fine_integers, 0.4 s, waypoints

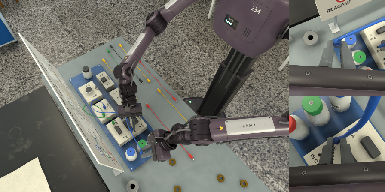R 639 -52 96, 28 47 -83, 86 -51 0, 11. L 690 110 217, 54 -32 -78, -52 -86 0, 12. Base. Camera 843 300 1046, -33 -41 -85, -79 61 1
63926,-5215,9647,-24030,-13651,-7213,1106,68997,11013,21671,27073,-7541,9506,1249,0,0,0

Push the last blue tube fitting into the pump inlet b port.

63996,-5310,8637,-24029,-13652,-7215,56,68999,11036,21678,27074,-7541,9502,47,4,2,1
